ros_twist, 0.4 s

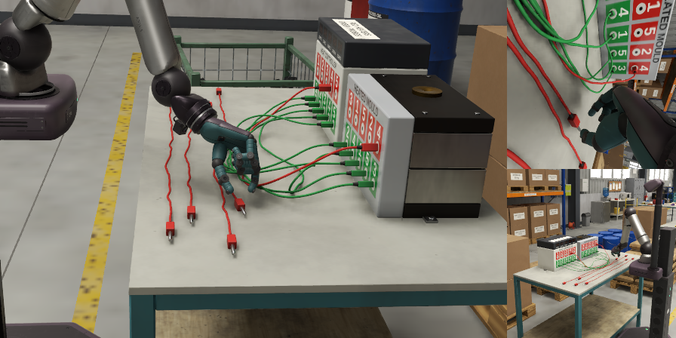R 501 -307 43, 10 -68 -73, 99 15 0, 15, tips 15 26 124, 15 68 125, 7 43 74, -10 40 66, -22 39 59. Base. Camera 357 -1601 574, 12 93 -36, 99 -11 5

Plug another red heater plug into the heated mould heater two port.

twist: {linear: {x: 0.000, y: 0.001, z: -0.053}, angular: {x: 0.01, y: -0.01, z: -0.01}}
gripper: {position: 0.015}
thumb: {thumb_x: 0.000, thumb_y: 0.000, thumb_z: 0.000}
index: {index_x: 0.000, index_y: 0.000, index_z: 0.000}
middle: {middle_x: 0.000, middle_y: 0.000, middle_z: 0.000}
ring: {ring_x: 0.000, ring_y: 0.000, ring_z: 0.000}
little: {little_x: 0.000, little_y: 0.000, little_z: 0.000}
cmd_vel: {linear: {x: 0.000, y: 0.000}, angular: {z: 0.000}}
